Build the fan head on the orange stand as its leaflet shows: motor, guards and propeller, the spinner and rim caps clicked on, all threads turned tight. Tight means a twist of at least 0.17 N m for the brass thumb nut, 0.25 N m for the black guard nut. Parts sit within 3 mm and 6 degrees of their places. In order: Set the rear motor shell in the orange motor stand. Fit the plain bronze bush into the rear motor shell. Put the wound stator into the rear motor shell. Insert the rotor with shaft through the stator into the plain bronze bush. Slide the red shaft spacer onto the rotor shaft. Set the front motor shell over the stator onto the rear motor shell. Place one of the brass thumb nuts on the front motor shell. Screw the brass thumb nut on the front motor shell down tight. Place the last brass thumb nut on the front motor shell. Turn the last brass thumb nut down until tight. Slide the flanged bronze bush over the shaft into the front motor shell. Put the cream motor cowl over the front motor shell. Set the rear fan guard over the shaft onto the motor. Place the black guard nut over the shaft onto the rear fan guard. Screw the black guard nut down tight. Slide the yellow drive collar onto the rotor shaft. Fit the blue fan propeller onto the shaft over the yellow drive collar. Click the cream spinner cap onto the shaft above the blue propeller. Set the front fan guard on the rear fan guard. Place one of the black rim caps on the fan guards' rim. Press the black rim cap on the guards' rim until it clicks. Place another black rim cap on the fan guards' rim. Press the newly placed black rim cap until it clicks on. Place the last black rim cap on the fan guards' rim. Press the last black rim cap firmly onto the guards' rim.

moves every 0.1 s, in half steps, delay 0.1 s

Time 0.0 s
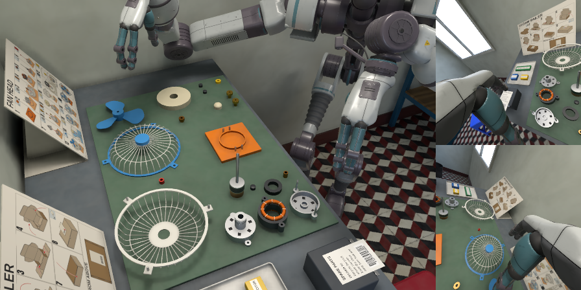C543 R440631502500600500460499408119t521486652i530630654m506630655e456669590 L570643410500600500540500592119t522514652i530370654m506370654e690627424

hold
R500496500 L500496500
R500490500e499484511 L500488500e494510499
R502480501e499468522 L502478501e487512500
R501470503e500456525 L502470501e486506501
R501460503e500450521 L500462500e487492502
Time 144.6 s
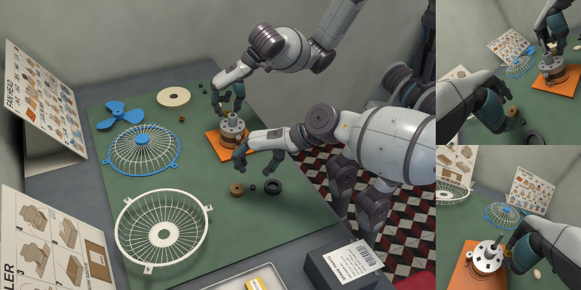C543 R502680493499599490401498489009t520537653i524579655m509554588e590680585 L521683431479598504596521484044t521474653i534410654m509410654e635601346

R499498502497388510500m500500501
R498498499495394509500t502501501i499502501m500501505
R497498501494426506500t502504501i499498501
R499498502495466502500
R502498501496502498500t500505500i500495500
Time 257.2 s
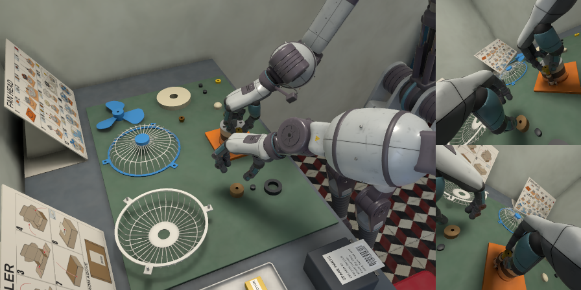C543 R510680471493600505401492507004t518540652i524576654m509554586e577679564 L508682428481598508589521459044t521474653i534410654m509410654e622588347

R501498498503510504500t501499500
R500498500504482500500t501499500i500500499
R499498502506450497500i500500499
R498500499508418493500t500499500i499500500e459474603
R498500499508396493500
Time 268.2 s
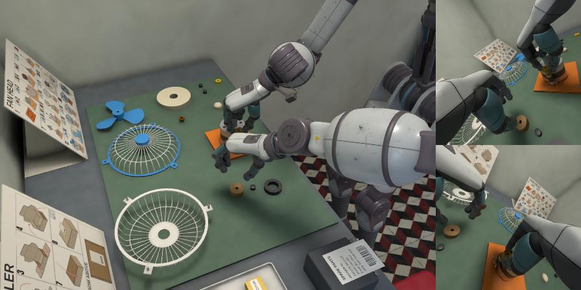C543 R510680471493600505401492507006t520538653i524575655m509554586e576679564 L508682428481598508589521459044t521474653i534410654m509410654e622588347

R501498498504510505500
R500498500504484500500t500499500i499500500m500500502e483494523
R499500502506452497500t501499500i500500499m500500501
R497500501507418495500t501498500
R500500500507396490500t500496500i499503500e447458628
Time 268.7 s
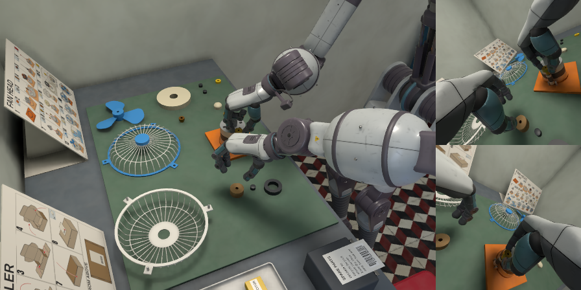C543 R510680471491599508401490512009t521536653i523577655m509553588e576679562 L508683428481598508589521459044t521474653i534410654m509410654e622588347

R500500500507388490500
R500498500506386489500t500498500
R500500500507386488500t501501500i500501500m499501504
R500498500503412490500t501505500i501496500
R499498502499452493500i500495500
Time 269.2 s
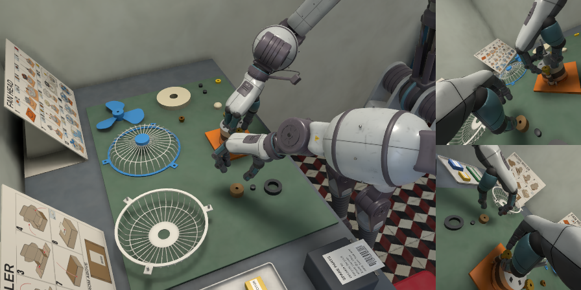C543 R510680471490599510433501426014t521533653i523580655m509554589e559665590 L508683429481598508589521459044t521474653i534410654m509410654e622588347

R502500501496490495500t500504500i500495500
R500498500495516497500t499500500i500499500
R501500498495550502500t500508498i501490497m500500499
R500500500493584505500t502517495i503482494m501500496
R500500500493606510500t503522493i504478492
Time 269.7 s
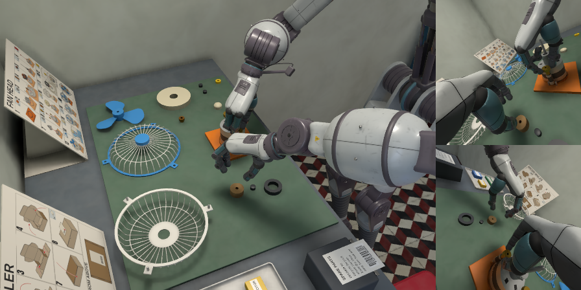C543 R510680471492599507437501422008t521537653i524576655m508555592e558663592 L508683428481598508589521459044t521474653i534410654m509410654e622588347

R503498499492612511500m500500496e568568385
R503498499493614512500t503522493i503479492m500500496
R501498498494614511500m500500496e549542361
R501496498497588510500t505521494m500500496
R501498498501544507500m500500496
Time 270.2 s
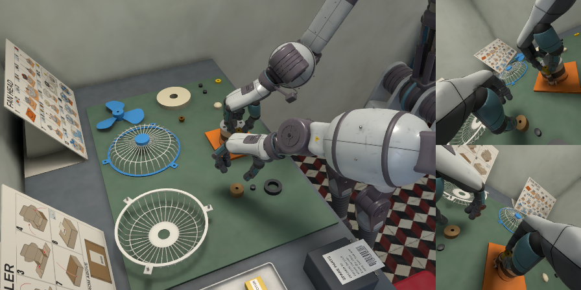C543 R510680471493600505401492507005t519539652i524575654m509555586e576679564 L508682428481598508589521459044t521474653i534410654m509410654e622588347

hold
Rm500500496
R500498500t506519494i503480493
R500498500502502501500t502509498i501491497m500500499
R500498500502506501500t499500500i500500499m500500502
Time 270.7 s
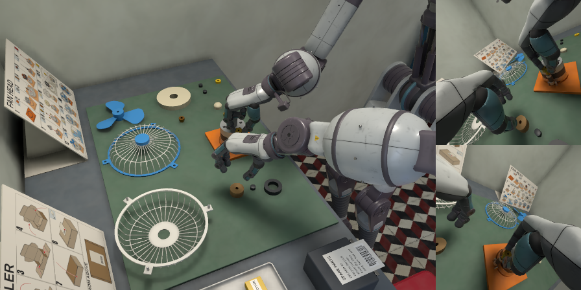C543 R510680471491599507404490526005t520539652i524575655m509555580e578680557 L508682429481598508589521459044t521474653i534410654m509410654e622588347

R500498500500498500500i500501500
R500498500501480498500t500499500
R500500500504450497500i500499500
R500500500507418495500t500499500i500500499e461474604
R499500502509396491500t500496500i500503500
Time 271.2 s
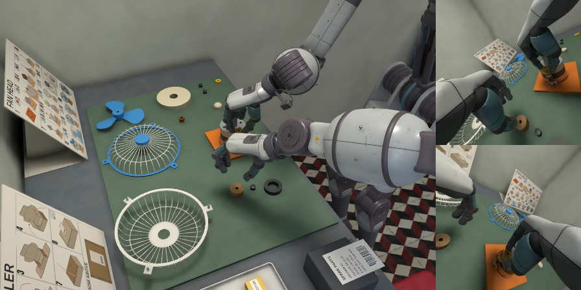C543 R510680471491599507401490512009t519537653i523578655m509555582e576679562 L508683428481598508589521459044t521474653i534410654m509410654e622588347

R499500502508388489500t500496499i500503499
R500500500507386488500t500497499e432432623
R501500498504386488500t502499500i499501500m500499507
R500498500501412489500t502503501i500499501m500499511
R499500502499452493500t502507501
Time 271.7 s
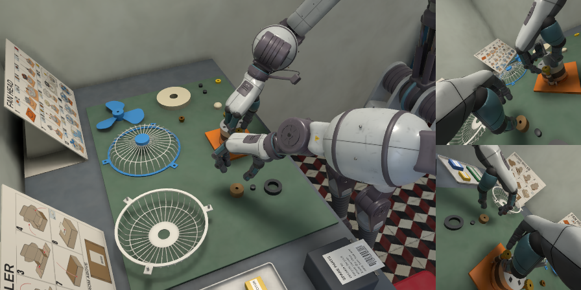C543 R510680471490599510433501426014t519533652i523581654m509554583e558664590 L508682428481598508589521459044t521474653i534410654m509410654e622588347

R500500500497490496500t501503501i500496500
R503500499496516498500t501500500i501495500
R503500499495550502500t501504499i501495499m500500499
R500500500493584505500t502513496i502488496m500500497
R500500500491606509500t502521494i503481493m500499496
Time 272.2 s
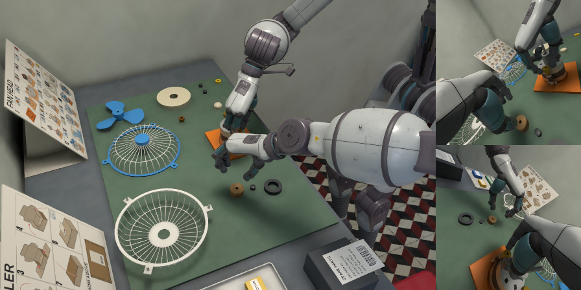C543 R510680471492599508437501422009t521536653i524577655m509554592e558663592 L508683428481598508589521459044t521474653i534410654m509410654e622588347

R503498499492612511500t503521493i503480492m500500496
R503498499493614512500t504522493i503481493m500500496e560556371
R501498498494614511500t505520494m500500497
R501496498497590510500t502509498i501491498m500499499
R501496498501550507500t500499500i499500500m500500502
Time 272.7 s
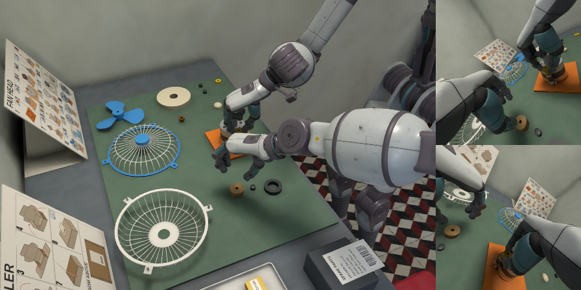C543 R510680471493600505401492507005t519539652i525575654m509554586e575679565 L508683428481598508589521459044t521474653i534410654m509410654e622588347

R500498500504508505500i500500499
R499498502504482500500t501499500i500500499e483492523
R499500502506452497500t501499500m500500501
R498500499508418493500t501498500i500501500e460472601
R500502500509396491500
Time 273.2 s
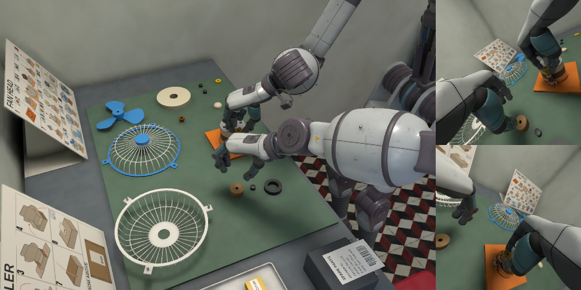C543 R510680471491599508401490512008t519537652i524577654m509554588e575679562 L508682428481598508589521459044t521474653i534410654m509410654e622588347

R499500502507388490500t500499500i500501500
R501500503507386488500e431432624
R500498500505386487500t502499501i499503501m500501504
R500498500501412489500t501502501i499500501
R500498500499452493500t501504501i500498501
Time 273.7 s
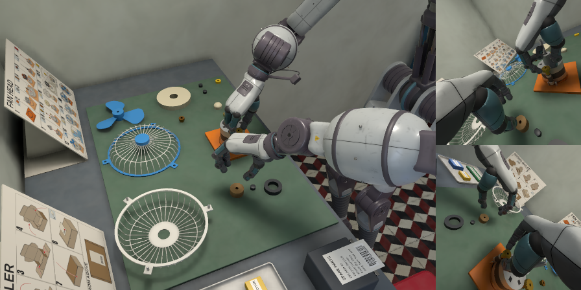C543 R510680471490599510433501426011t520535653i524579654m509554590e558664590 L508682429481598508589521459044t521474653i534410654m509410654e622588347

R503500499497490496500t500505500i500495500
R501498498496518500500t500502499i500498499
R501500498495550502500t501511497i501490497m500500498
R500500500493582505500t503519494i503483494m500499496
R500500500491604509500t504524493i504479493
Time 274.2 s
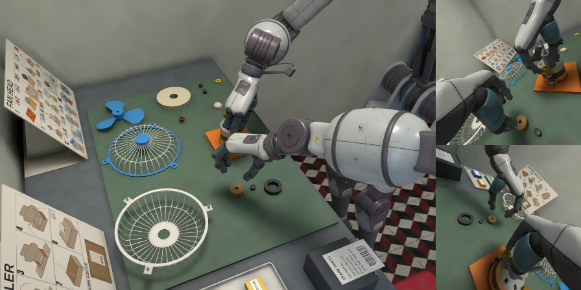C543 R510680471492599508437501422008t520537653i523577655m509555592e558663592 L508683428481598508589521459044t521474653i534410654m509410654e622588347

R503498499492614511500m500500496e570568386
R503498499493616512500t504523493i503480493m500500496
R501498498493614512500t504521493e552542360
R500498496495588509500t502510497i501490497m500499500
R500498496501548507500t500499500i501500500m500500502
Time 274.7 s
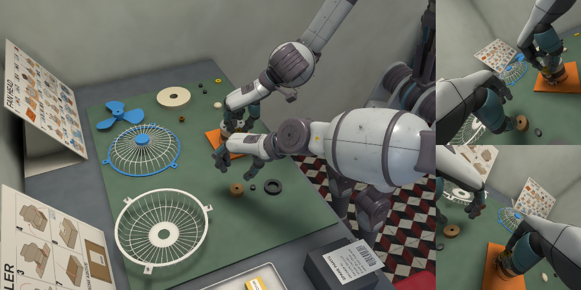C543 R510680471493600506401492507005t520539653i524576654m509554586e575679565 L508682428481598508589521459044t521474653i534410654m509410654e622588347

R498498499503510504500i501500500
R499498502504484500500t501499500i500501500m500500502
R499500502506452497500t501500500m500500501e474486561
R498500499508418493500t501499500i500501500
R498500499509394491500t501497500i500503500e446458627
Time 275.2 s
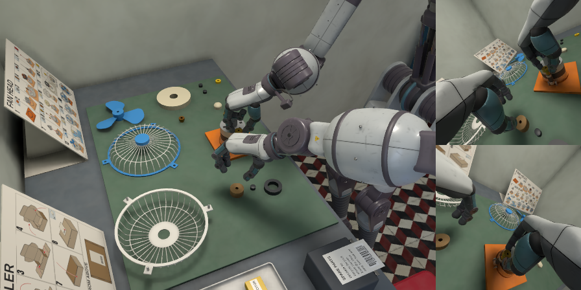C543 R510680471491599507401491512009t520537653i524578655m509554588e576679562 L508682428481598508589521459044t521474653i534410654m509410654e622588347

R499500502507388490500t501496500
R499500502506388489500t500498500
R500500500505388487500t501500500i499500500m499501504
R500498500503412490500t501505500i499496500m499501505e437432575
R500498500499452493500
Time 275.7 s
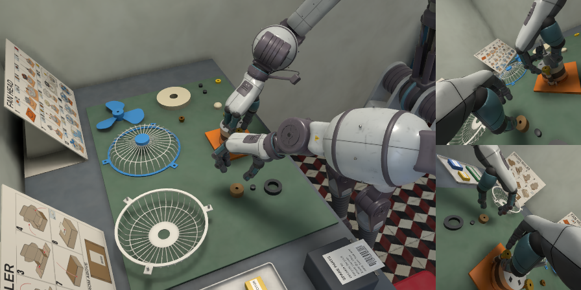C543 R510680471491599510433501426013t521534653i524581655m509554589e559665590 L508682429481598508589521459044t521474653i534410654m509410654e622588347

R502500501496490495500t500505500i500495500
R500498500496516500500t500501500i500499500
R501500498494548503500t501509498i501491497m500500498
R501500498493582505500t502517495i503482494m501499496
R503500499492606507500t503523492i504479492
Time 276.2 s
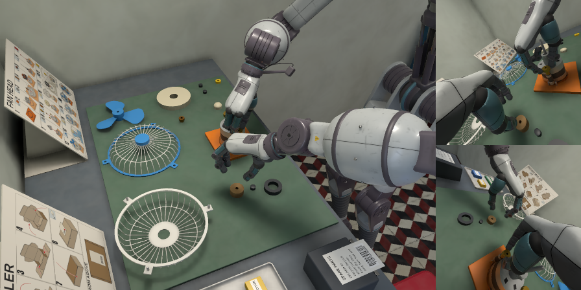C543 R510680471492599507437501422008t521537653i524576655m508555593e557663593 L508682428481598508589521459044t521474653i534410654m509410654e622588347

R501498498493614510500m500500496
R501498498493614512500t504522493i503479493m500500496e560556371
R501498498495614513500t505522493m500500496
R501498498497586510500t506522493m500500496
R501498498502544505500m500500496
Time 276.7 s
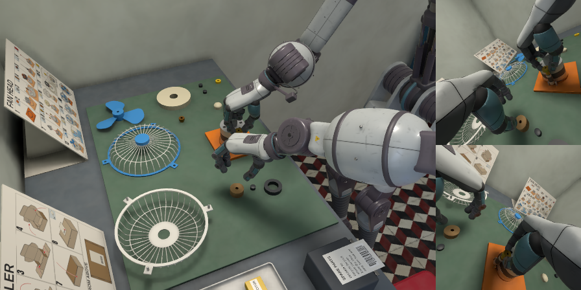C543 R510680471492600506401492507005t519539652i525574655m509554586e575679565 L508682428481598508589521459044t521474653i534410654m509410654e622588347

Rt507520494i503480493m500500496
Rt507518495i503482493m500500496
Rt506517495i502484494
Rt502508498i500492498m500500499
Rt499500500i499500500m500500502
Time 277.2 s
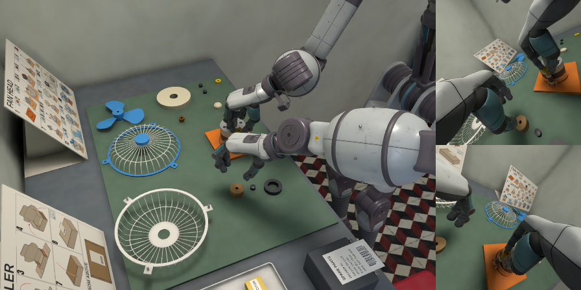C543 R510680471492599507404490526005t520539653i525575655m509554580e577680557 L508682429481598508589521459044t521474653i534410654m509410654e622588347

Ri501500500
Rt499500500i501500500
Rt500500499i500501500
Rt500499500
Rt500496499i499505499m500500502
Rt502495500i499505499m500500503
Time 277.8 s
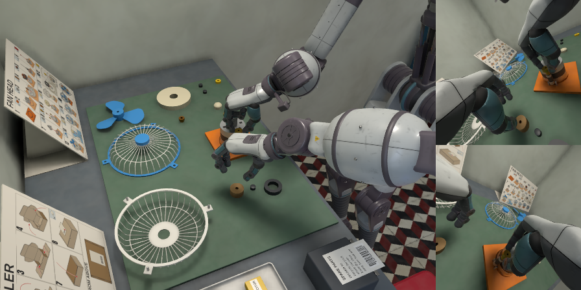C543 R510680471491599508404490526009t518536653i524578655m509554582e577680557 L508683428481598508589521459044t521474653i534410654m509410654e622588347

Ri499505500
Rt502499501m500500503
R500500500496494498500m500500503
R500502500494484494500e495496527
R499502502493476492500t501501500m500500503
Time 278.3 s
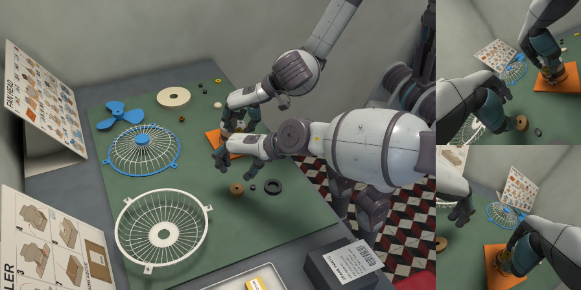C543 R510680471492600506403491523016t520533653i523583655m509554587e577680558 L508683428481598508589521459044t521474653i534410654m509410654e622588347

R496500503494472490500m500500503
R496502503494470490500
R497502501493472492500m500500503
R497502501495472493500m500500503
R500500500496468495500
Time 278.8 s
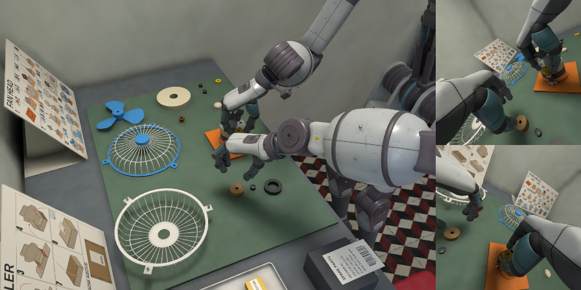C543 R510681471499600501400499499015t521533653i523583655m509554591e575678566 L508683428481598508589521459044t521474653i534410654m509410654e622588347

R499500502498454499500
R499500502498436499500
R499502502498424499500e458460591
R499500502498420499500i500499500
R499500502496436498500t500503500i500496500
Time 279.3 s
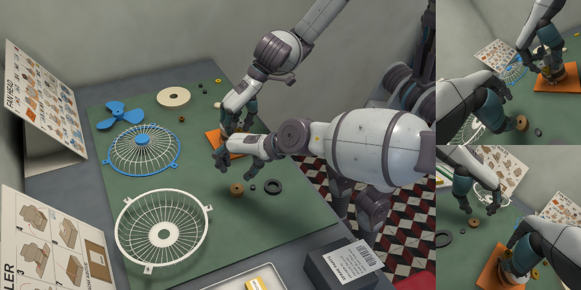C543 R510681471500600501413501450015t521533653i523583655m509554593e569673581 L508683428481598508589521459044t521474653i534410654m509410654e622588347

R498498499496464498500t500504500i500495500
R498500499496494498500t499505500i501495500
R498500499498518499500t499505500i501495500
R499500502500542500500t498506500
R499500502500566500500t499503500i500499500
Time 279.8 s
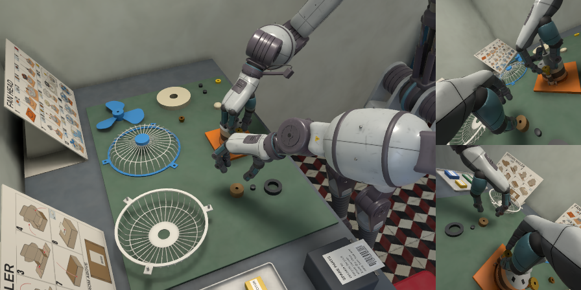C543 R510681471501600500421501439009t523536654i524577655m509554593e565669589 L508683428481598508589521459044t521474653i534410654m509410654e622588347

R500500500500582500500t500510497i501490497m500500498
R501500498502586501500t501516495i502484495m500500496
R501500498504568502500t501507498i501493498m500500499e525524418
R501500498504538502500t501499501i500501501m500500502
R500498500504506502500t501498501i500502501
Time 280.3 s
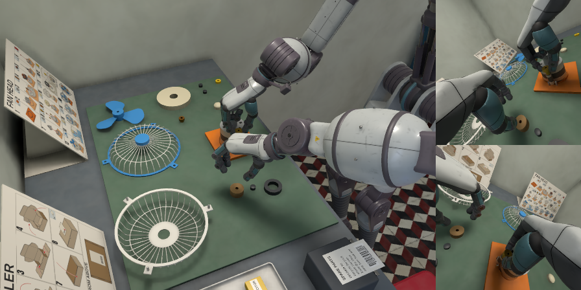C543 R510681471501600498400501496006t520538653i524576655m509554590e576678570 L508682428481598508589521459044t521474653i534410654m509410654e622588347

R500500500502482501500t502499500i500502500
R500500500502458501500t501499500i500502500
R500500500500434500500t501498500i500502500
R500500500500420500500t500495500i499506500
R499500502498416499500t500501499i499502499e451450596
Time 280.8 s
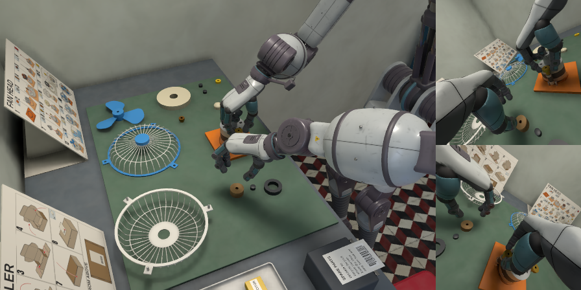C543 R510681471500600501406500465011t521535654i524579656m509554593e572675576 L508683428481598508589521459044t521474653i534410654m509410654e622588347

R498500499496432498500t500504499i500497499
R497498501496460498500t501512498i502488498m500500499
R500500500496492498500t500520495i503481495m500500496
R498500499498518499500t500527491i504476491
R498500499498544499500t500527491i504476491m500500496
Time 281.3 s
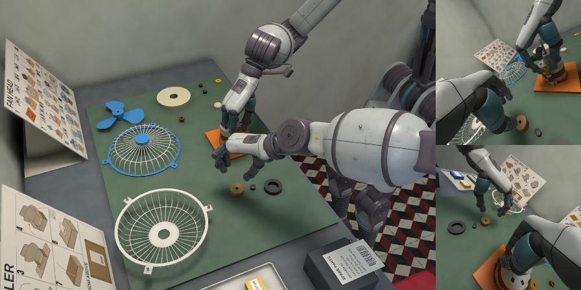C543 R510681471500600500425500434006t524538653i524575654m509554590e564667590 L508683428481598508589521459044t521474653i534410654m509410654e622588347

R499500502500566500500t500522493i503480493m500500496
R499500502502580501500t502524492i503479492m500500496
R499498502502586501500t503521493i503481493
R499500502504568502500t501510497i502491497m500500499e524526420
R499500502504538502500t500499500i501500500m500500502
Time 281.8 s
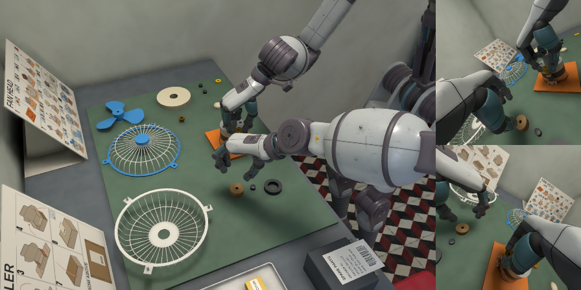C543 R510681471501600498401501489005t522539653i524575654m509554585e574677573 L508683428481598508589521459044t521474653i534410654m509410654e622588347

R499498502504504502500
R501498503502480501500i499501500
R500500500502456501500t500500499
R500500500500434500500t500499500i500501500
R500500500498420499500t499497500i500504500
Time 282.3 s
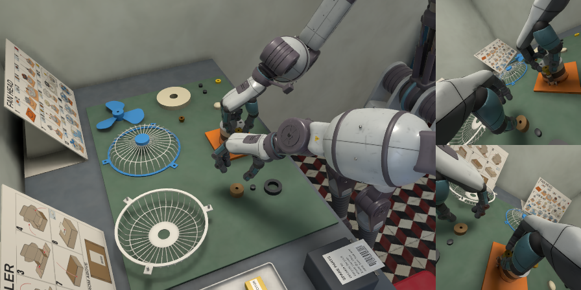C543 R510681471500600500402500479009t523536653i524577654m509554587e574677572 L508682428481598508589521459044t521474653i534410654m509410654e622588347

R499500502498414499500t498499500i499502500m500500504e450450598
R500500500496432498500t499500500i499497500m499500506
R500498500496460498500t501511498i501491498m500500503
R500500500496492498500t501520495i503483495m500500497
R500500500498516499500t501527491i504477491
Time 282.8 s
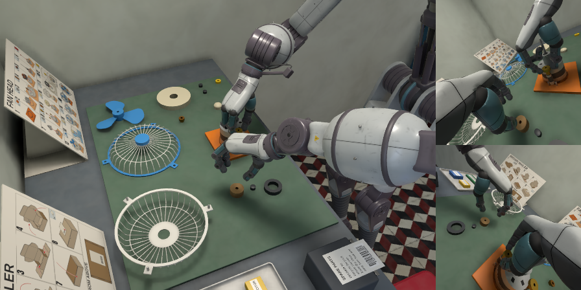C543 R510681471500600501426500432008t524536653i524576654m509554591e564668590 L508683429481598508589521459044t521474653i534410654m509410654e622588347

R500500500498542499500t500524492m500500496
R500498500500564500500t500520494i503481493m500500496
R500498500502580501500t501517495i502484495m500500496
R500498500502586501500t503519494i503482494e538538400
R500498500502568501500t502509498i502492498m500500499
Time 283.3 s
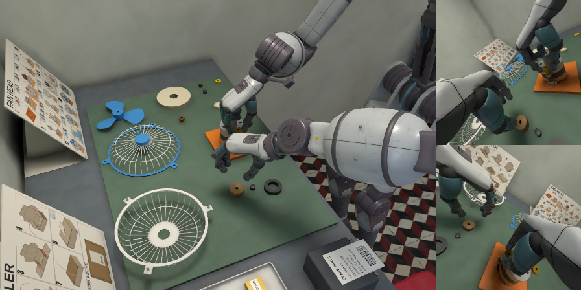C543 R510681471501600499403501475005t521539653i524575654m509554584e572675578 L508683428481598508589521459044t521474653i534410654m509410654e622588347

R500498500504536502500t501500500i500500499m500500502
R500498500504504502500t501500500i500501500
R500500500502482501500t501499500m500500502
R500500500500458500500i500501500
R500500500500434500500t500499500
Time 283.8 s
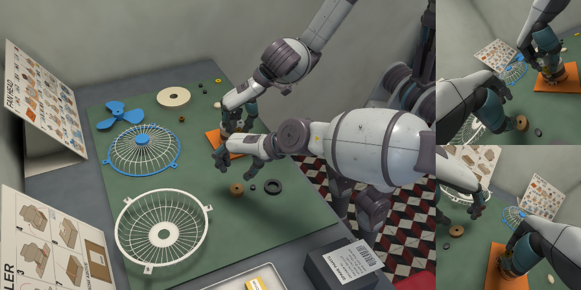C543 R510681471500600499401500490009t521537653i524577654m509554586e575678570 L508682428481598508589521459044t521474653i534410654m509410654e622588347

R500500500500418500500t500498500i499502500e455458596
R500500500498414499500t500499500i499503501m500500504
R499498502496432498500i500499501m500500507
R499500502496462498500i500497500
R500500500496494498500t499502500i500499500
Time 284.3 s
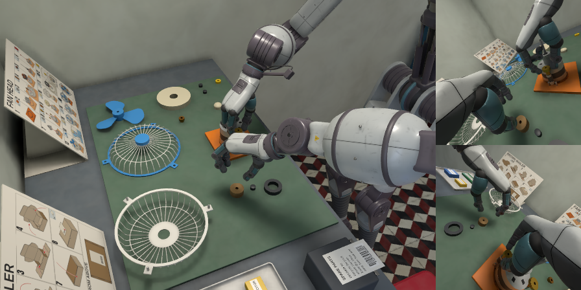C543 R510681471500600501425500434011t523535653i523579655m509554591e564668589 L508682429481598508589521459044t521474653i534410654m509410654e622588347

R500500500498516499500t499512497i501490497m500500499
R500500500498542499500t500522494i503482494m500499496
R500500500500566500500t501526491i504477491
R501500498500580500500t502525492m500500496
R501498498502586501500m500500496e538538400
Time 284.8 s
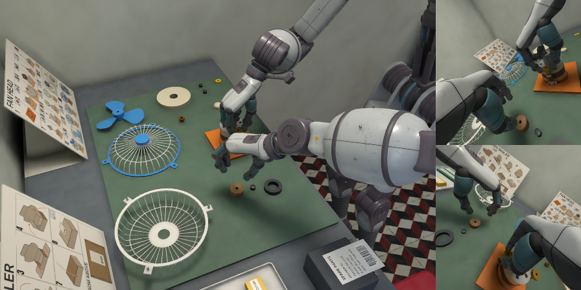C543 R510681471501600499408500461005t521539652i524575654m509554589e569673583 L508683429481598508589521459044t521474653i534410654m509410654e622588347

R501498498504566502500m500500496
R501498498504534502500t504524492m500500496
R500498500m500500496
hold
Rt504520494i503482494m500500497
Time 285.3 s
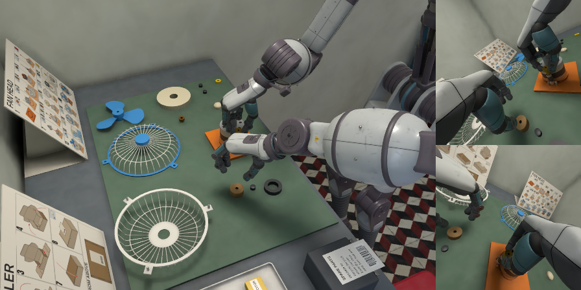C543 R510681471500600499400500497005t521539653i524575654m509554583e575678568 L508683428481598508589521459044t521474653i534410654m509410654e622588347

Rt501510497i501491497m500500499
R500498500500504500500t499500500i500499500m500500502
R499498502500496500500t499500500i500501500
R500500500500482500500t500499500
R499500502500458500500
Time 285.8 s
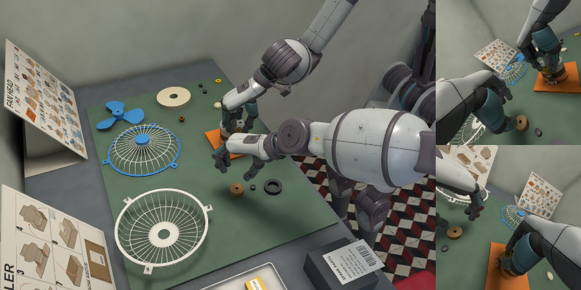C543 R510681471500600499400500495008t521537653i524577654m509554583e575678568 L508683428481598508589521459044t521474653i534410654m509410654e622588347

R500500500500434500500t500499500i500501500
R499500502498420499500t500497500i500503500
R500500500498414499500t500499500i499503500m500500503e449450595
R500500500496432498500t501508499i501494499m499500508
R500500500496462498500t502518496i502485496m499500504
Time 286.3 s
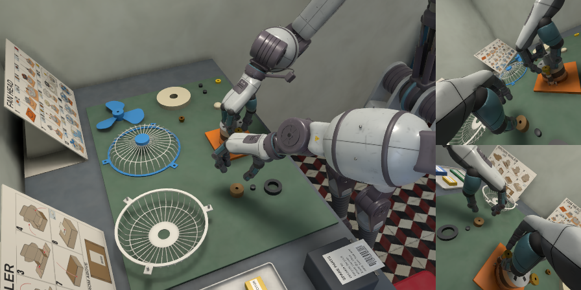C543 R509681471499600501421500439012t521534653i523580654m509554585e567671586 L508683429481598508589521459044t521474653i534410654m509410654e622588347

R500500500496494498500t502526492i504477492m500501498
R497498501498516499500t500525492i503478492m500500496
R498500499498542499500i504478492m500500496
R497498501500566500500t501524492m500500496
R499500502502582501500
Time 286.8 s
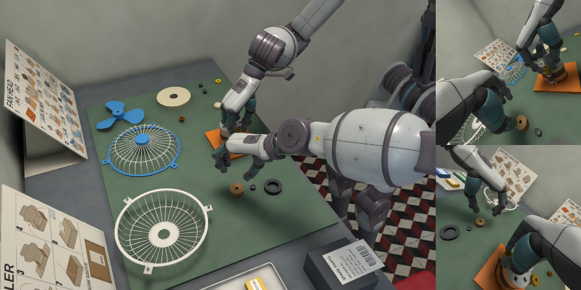C543 R510681471501600499415500448005t522538653i525574654m509554585e566670587 L508682428481598508589521459044t521474653i534410654m509410654e622588347

R499498502502586501500t503523492i502481493m500500497e538538400
R500500500502568501500t502511497i500491497m500500499
R499500502504536502500t501500500i499500500m500500502
R501500503504504502500t500499500i500501500
R501498503502482501500t500499500
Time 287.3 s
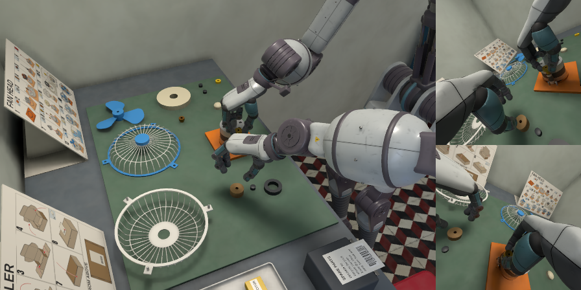C543 R510681471500600499400500498007t522537653i525575654m509554583e576678568 L508683428481598508589521459044t521474653i534410654m509410654e622588347

R499500502502458501500t500499500i500501500
R499500502502432501500t500499500i500501500
R499500502500418500500t499497500i500502500e454456598
R500500500498414499500t499500500i499503500m500500504
R500500500496432498500i499499501m500500509
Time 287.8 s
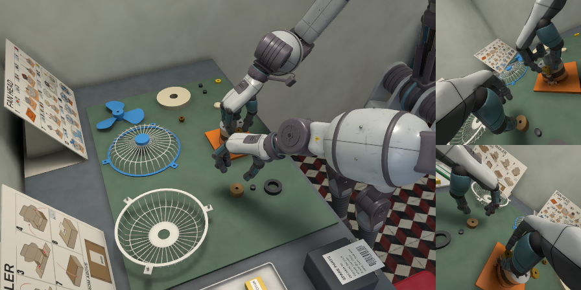C543 R509681471499600501412500452011t522535653i525578654m509554584e569673582 L508682428481598508589521459044t521474653i534410654m509410654e622588347

R500500500497460496500
R500498500496492498500
R500498500498516499500t498508498i500495498m500500501
R500500500498542499500t500518495i502486495m500500497
R500500500500564500500t502525492i504478491m500499496
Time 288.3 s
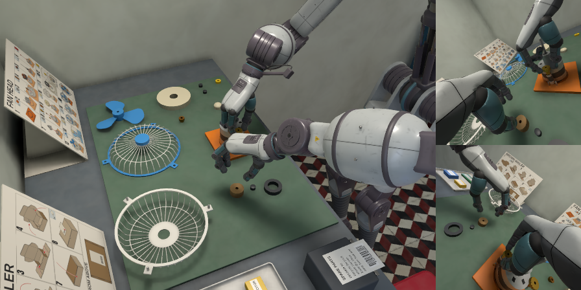C543 R509681471500600500421500439008t522536653i524576655m509554593e565668590 L508683428481598508589521459044t521474653i534410654m509410654e622588347

R500500500500580500500t502525492i504478492
R501498498502586501500t503523493i504480493m500500497
R501498498504568502500t502511497i501490497m500500499e524526417
R501498498504536502500t502500500i499501500m500501502
R500498500504504502500t503499500
